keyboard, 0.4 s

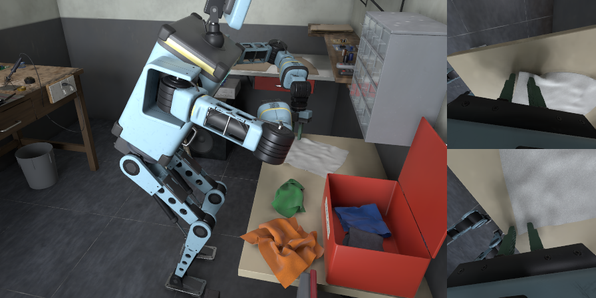R 198 657 1126, 12 99 9, 82 -5 -56, 25. L 321 657 1295, -2 99 -15, 81 -7 -58, 26. Base. Camera 672, 0 49 87, 100 0 0

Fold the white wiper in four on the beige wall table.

R> x25 L> f1 x26
